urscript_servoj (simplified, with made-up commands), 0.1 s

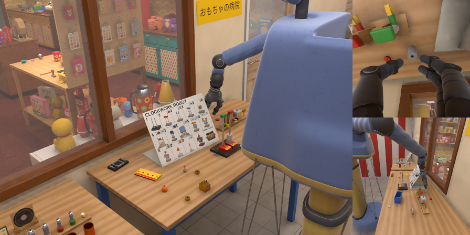R joints 84 61 -109 99 -57 -20 54, 765 -499 98, 26 -9 -96, 34 94 0, 38, tips 0 -31 177, 15 30 178, -15 29 178. Torso joints 878. Base. Camera -387 1111 1000, 60 -68 -42, -76 -65 -5
servoj([1.4660, 1.0687, -1.9069, 1.7308, -0.9942, -0.3519, 0.9500])
rq_move(192)
set_thumb([0.000, -0.031, 0.177])
set_index([0.015, 0.030, 0.178])
set_middle([-0.015, 0.029, 0.178])
set_torso([0.878])
set_base([0.000, 0.000, 0.0000])

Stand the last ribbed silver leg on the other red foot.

servoj([1.4453, 1.0560, -1.9068, 1.7088, -0.9729, -0.3547, 0.9385])
set_thumb([0.000, -0.031, 0.176])
set_base([0.000, 0.000, -0.0002])
